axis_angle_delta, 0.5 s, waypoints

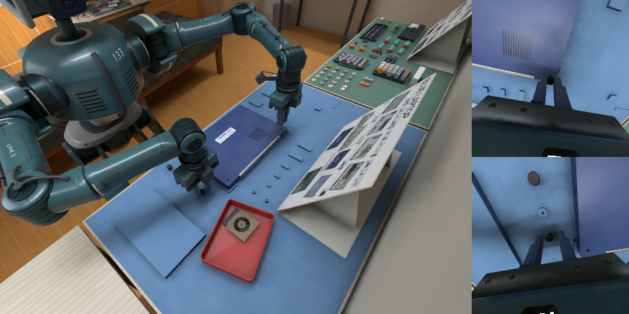R 473 -8 23, 1 1 -100, -1 100 1, 31. L 509 334 62, 0 0 -100, -1 100 0, 15. Base. Camera 800 -222 594, -44 48 -76, 77 64 -3

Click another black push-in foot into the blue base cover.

right gripper: 0.0
left position: 0.0 0.0 0.0; gripper: 0.0
base: 0.0 0.0 0.0
